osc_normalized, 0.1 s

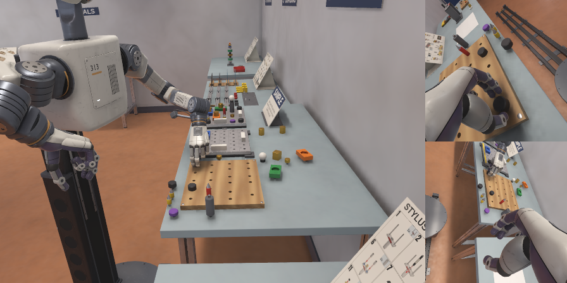R 295 -381 255, 0 0 -100, 26 97 0, 39, tips 15 20 124, 24 74 126, 6 74 125, -10 40 66, -22 39 59. L 339 198 21, 0 0 -100, -28 96 0, 35, tips 15 -23 124, 24 -73 125, 6 -73 125, -10 -40 66, -21 -40 59. Base. Camera 792 -872 589, -31 87 -39, 95 31 -5

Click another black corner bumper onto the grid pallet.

[0.000, 0.000, 0.000, 0.000, 0.000, 0.000, 0.18, 0.000, 0.000, 0.000, 0.000, 0.000, 0.000, 0.000, 0.000, 0.000, 0.000, 0.000, 0.000, 0.000, 0.000, 0.000, 0.003, 0.003, -0.006, 0.000, 0.000, 0.000, 0.32, -0.004, 0.056, 0.011, 0.000, -0.031, 0.005, 0.000, -0.027, 0.017, -0.001, 0.000, 0.011, 0.000, 0.006, 0.006, 0.000, 0.000, 0.000]
